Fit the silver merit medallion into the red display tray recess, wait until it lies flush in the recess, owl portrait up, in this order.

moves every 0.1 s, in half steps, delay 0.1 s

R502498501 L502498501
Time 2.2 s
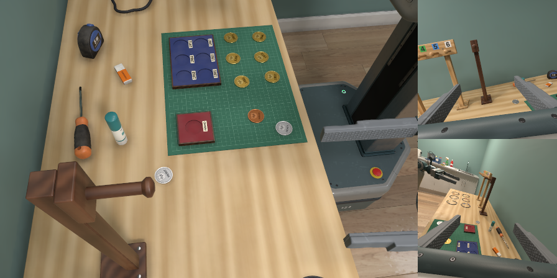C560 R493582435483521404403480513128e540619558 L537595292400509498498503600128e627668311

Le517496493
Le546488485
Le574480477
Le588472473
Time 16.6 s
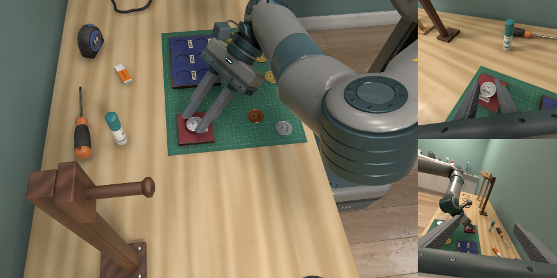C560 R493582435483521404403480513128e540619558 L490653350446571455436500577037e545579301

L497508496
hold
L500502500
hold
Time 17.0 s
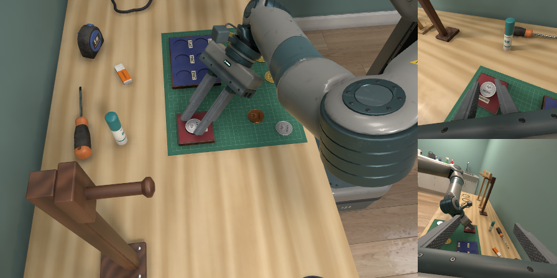C560 R493582435483521404403480513128e540619558 L489654349446571455436500577037e545580301

hold
hold
L503498499500500500514
L503498499500500500505
hold
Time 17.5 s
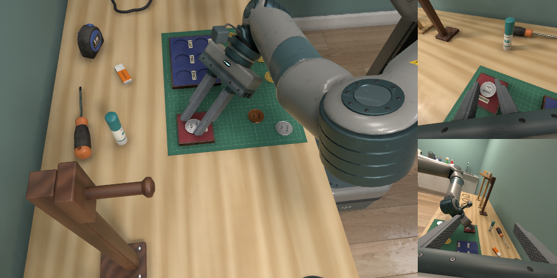C560 R493582435483521404403480513128e540619558 L489655349446571455436500577049e545580301

hold
hold
L503488499
L504476502500500500503
L510450507
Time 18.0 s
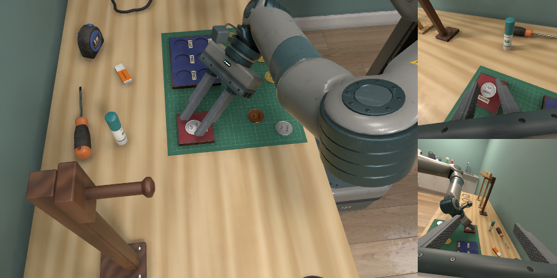C560 R493582435483521404403480513128e540619558 L489654349446571455436500577042e545580301

L518428514500500500517e499454502
L528410523e496444507
L538404531500500500512e492424516
L545406536e489404530
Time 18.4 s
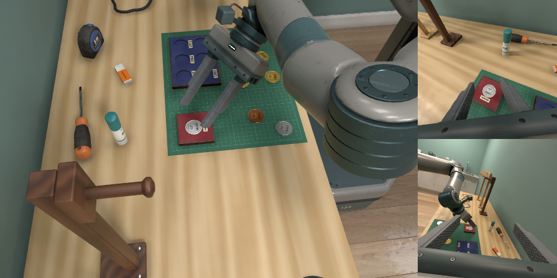C560 R493582435483521404403480513128e540619558 L492643351445571455437500577073e545574301

L545412536e489386539
L539430529e493398541
L531450523e495420531
L520472513e498452521
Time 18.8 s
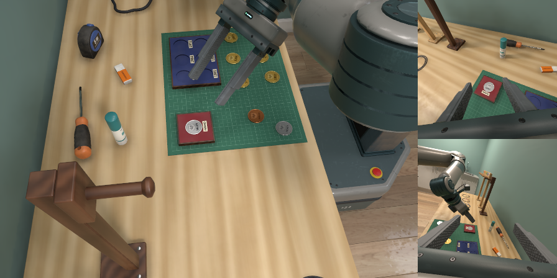C560 R493582435483521404403480513128e540619558 L498631357445571455437500578074e544559306

Le499478511
L504494500
hold
hold
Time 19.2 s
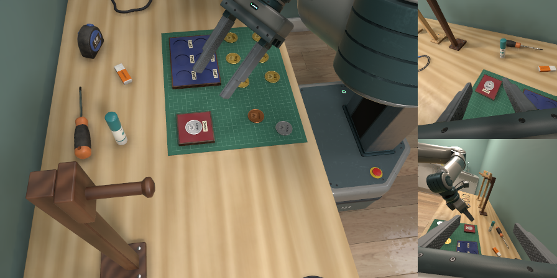C560 R492582435483521404403480513128e540619558 L500628358446571455437500577074e543553309

hold
hold
hold
hold
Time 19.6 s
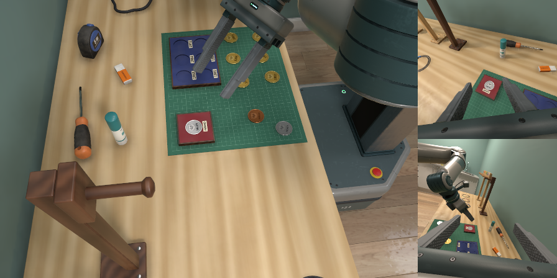C560 R493582435483521404403480513128e540619558 L500628358446571455437500577074e544552308

hold
hold
hold
hold
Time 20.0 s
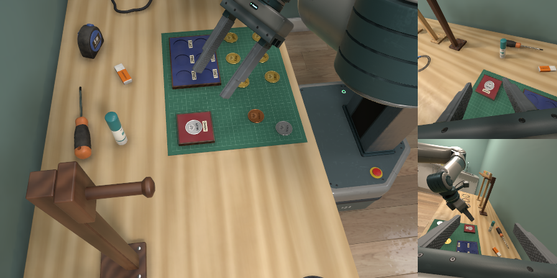C560 R493582435483521404403480513128e540619558 L500628358446571455437500577074e544552308

hold
hold
hold
hold
